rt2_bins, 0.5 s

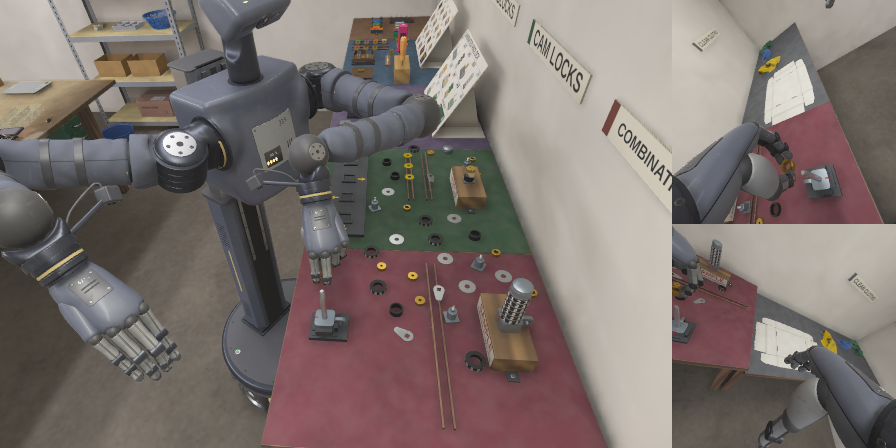R 330 -500 273, 0 0 -100, 100 9 0, 96, tips 15 -12 123, 21 106 124, 4 106 125, -13 107 122, -28 104 102. L 404 -201 187, 0 0 -100, -77 64 0, 15, tips 15 -33 124, 23 -63 125, 6 -63 125, -10 -43 57, -22 -42 51. Camera 759 -569 753, -48 58 -66, 79 60 -5

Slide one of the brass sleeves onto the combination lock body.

0 128 128 128 128 128 128 0 128 128 128 128 128 128 128 128 128 128 128 128 128 128 128 125 128 109 128 128 128 255 128 128 128 128 128 128 128 128 128 128 128 128 128 128 128
